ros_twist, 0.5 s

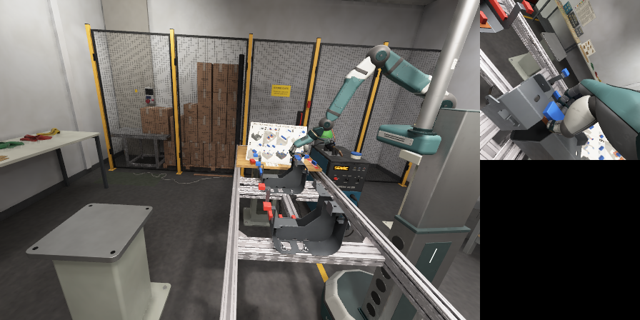R 293 514 161, 26 -3 -96, 9 100 0, 24, tips 16 27 124, 22 67 125, 4 67 125. Base. Camera -761 989 517, 93 -12 -34, -11 -99 5

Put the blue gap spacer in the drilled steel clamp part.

twist: {linear: {x: 0.000, y: 0.001, z: -0.007}, angular: {x: 0.00, y: 0.00, z: 0.00}}
gripper: {position: 0.010}
thumb: {thumb_x: 0.000, thumb_y: 0.000, thumb_z: 0.000}
index: {index_x: 0.000, index_y: 0.000, index_z: 0.000}
middle: {middle_x: 0.000, middle_y: 0.000, middle_z: 0.000}
cmd_vel: {linear: {x: 0.000, y: 0.000}, angular: {z: 0.000}}
